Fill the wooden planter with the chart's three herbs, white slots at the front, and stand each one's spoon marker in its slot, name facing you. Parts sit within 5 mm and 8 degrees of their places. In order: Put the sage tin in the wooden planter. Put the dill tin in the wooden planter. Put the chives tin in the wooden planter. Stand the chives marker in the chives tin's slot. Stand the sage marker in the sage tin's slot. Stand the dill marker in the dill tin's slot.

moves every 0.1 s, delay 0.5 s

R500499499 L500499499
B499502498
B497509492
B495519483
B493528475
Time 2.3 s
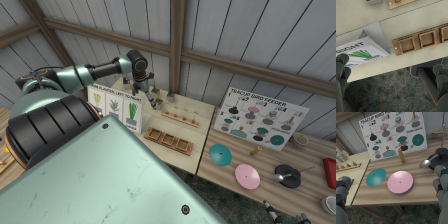C554 R608667255516537592592528473126t500425646i512574647m488574647e561612140 L470653377500600500574500432126t500575645i512426647m488426647e407585329

B490537467
R495498502 B488545460
B486554452
B486559447
B485563443
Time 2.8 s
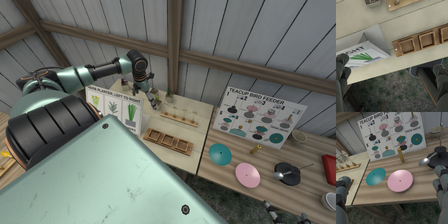C554 R608667255516537592592529473126t500425646i512574647m488574647e562612140 L469652377500600500574500432126t500575645i512426647m488426647e406585328

B484567440
B484570437
B484571436
B484571436
B483568439
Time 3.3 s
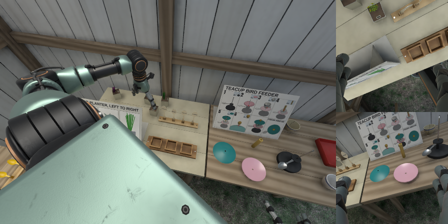C554 R608667255516537592592529473126t500425646i512574647m488574647e566612140 L470653377500600500574500432126t500575645i512426647m488426647e408585326

B485563443
B486559446
B487554451
B488546459
B489539465
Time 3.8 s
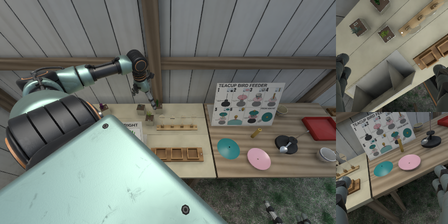C554 R609666255516537592592528473126t500425646i512574647m488574647e561612140 L470653377500600500574500432126t500575645i512426647m488426647e408585329

B491532471
B494522480
B497512489
hold
hold
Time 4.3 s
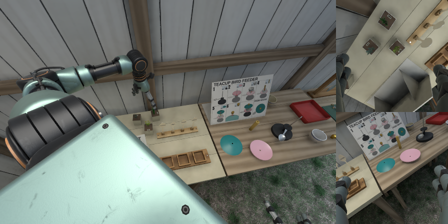C554 R609666255516537591592528472126t500425646i512574647m488574647e564612139 L470653377500600500574500432126t500575645i512426647m488426647e408585327

hold
hold
hold
hold
hold
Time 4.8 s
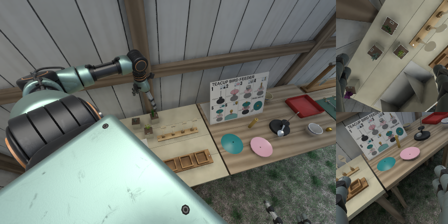C554 R609667255516537591592528472126t500425646i512574647m488574647e561612139 L470653377500600500574500432126t500575645i512426647m488426647e408585329

hold
hold
L497507494499496501500
L493518490497492501500t500497500i500503500m500503500
L488530488496488499500t500495502i500504502m500504502
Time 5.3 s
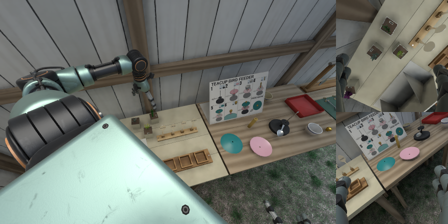C554 R608666255516537591592528472126t500425646i512574647m488574647e561612140 L470653377500600500574500432126t500575645i512426647m488426647e408585329

L484538489496485496500t500497500i500503500m500503500
L482540493499484493500t500496500i500504500m500504500
L483536497503485492500t500493499i500510499m500510499
L484531499507486492500t500490499i500510499m500510499
L486525500509486492500t500491499i500510499m500510499
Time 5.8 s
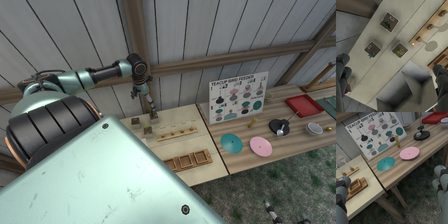C554 R608667255516537592592529472126t500425646i512574647m488574647e560612140 L467660374500600496580498440126t500573646i512428647m488428647e406588327

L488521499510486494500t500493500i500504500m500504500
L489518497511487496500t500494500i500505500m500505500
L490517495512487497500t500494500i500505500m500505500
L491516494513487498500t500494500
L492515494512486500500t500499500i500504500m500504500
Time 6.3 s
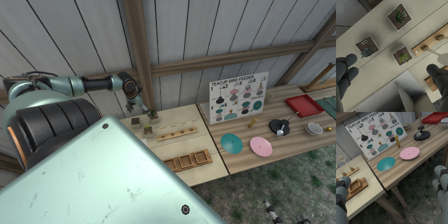C554 R608667255516537592592528473126t500425646i512574647m488574647e561612140 L458679373514599506593489465101t500560645i512442647m488442647e401581324

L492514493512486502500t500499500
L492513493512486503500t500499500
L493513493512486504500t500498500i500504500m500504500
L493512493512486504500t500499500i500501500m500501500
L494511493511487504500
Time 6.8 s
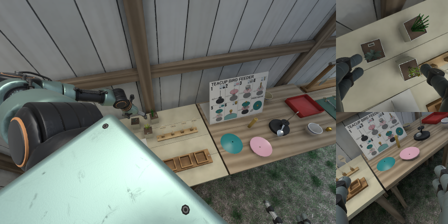C554 R608667255516537591592528472126t500425646i512574647m488574647e561612140 L453688371513595530599491487089t500554646i512448647m488448647e397582318

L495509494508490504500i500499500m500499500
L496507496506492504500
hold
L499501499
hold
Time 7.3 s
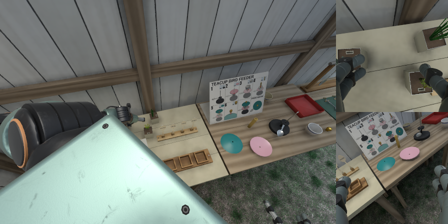C554 R608667255516537592592528472126t500425646i512574647m488574647e561612140 L450695368497587549599498510085t500552646i512450647m488450647e398601299

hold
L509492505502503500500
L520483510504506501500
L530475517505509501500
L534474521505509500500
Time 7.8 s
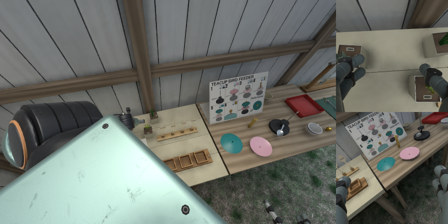C554 R608667255516537592592528473126t500425646i512574647m488574647e561612140 L448696368492585552599500515085t500552646i512450647m488450647e400607293

L531477520503508500500
L523483515501507500500
L512490507
hold
hold
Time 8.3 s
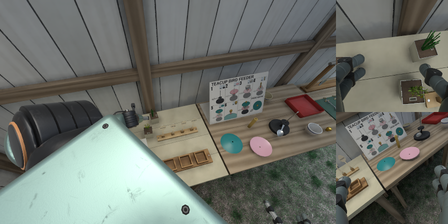C554 R608667255516537592592528472126t500425646i512574647m488574647e561612140 L459688375498581558600500504085t500552646i512450647m488450647e403609296

hold
hold
hold
B496501504
B484505513
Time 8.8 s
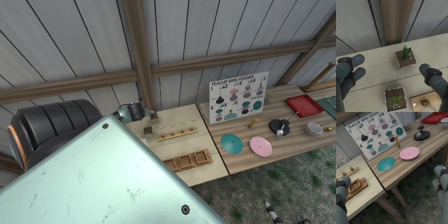C554 R608667255516537592592528472126t500425646i512574647m488574647e561612140 L466683378501581559600500498085t500552646i512450647m488450647e405610299

B470509525
L495498497501500499500 B463512531
B466511529
L496499499 B479507517
hold
hold
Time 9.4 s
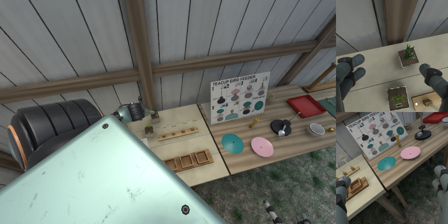C554 R607667254516537591592529473126t500425646i512574647m488574647e557612138 L464683378500581559600501498085t500552646i512450647m488450647e401610297

hold
hold
hold
hold
hold
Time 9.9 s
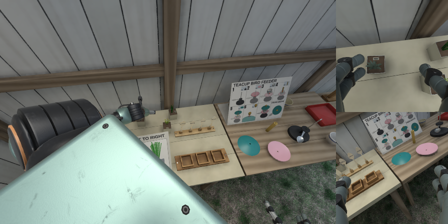C554 R610666256516537592592528472126t500425646i512574647m488574647e563613142 L467683379502580559600499497085t500552646i512450647m488450647e408611300

hold
hold
hold
L493507496500498500500
L483516491500497500500
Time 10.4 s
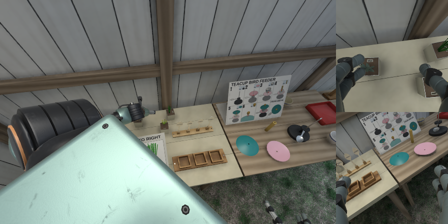C554 R608666255516537592592528473126t500425646i512574647m488574647e561612140 L466683379501580559600500498085t500552646i512450647m488450647e405610299

L475524486499496500500
L473527485499495500500
L477524486499495500500
L483518489499495500500
L492509494
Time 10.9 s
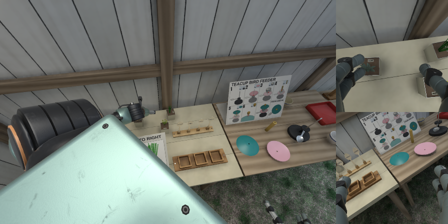C554 R608667255516537591592529472126t500425646i512574647m488574647e560612140 L463685377500581559600500499085t500552646i512450647m488450647e404610296

hold
hold
hold
hold
hold
